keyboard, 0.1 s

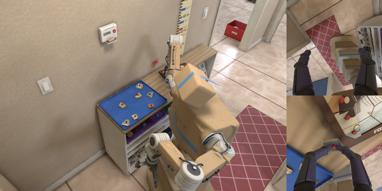R 243 1213 1443, 0 100 0, 99 0 -12, 7, tips 0 -13 145, 0 10 146. L 57 1104 514, -1 100 0, -32 0 95, 126, tips 0 75 146, 0 -74 147. Base. Camera 1286, 1 70 71, 100 -1 0

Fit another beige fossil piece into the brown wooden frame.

R> d18 f1 w8 q4 x7
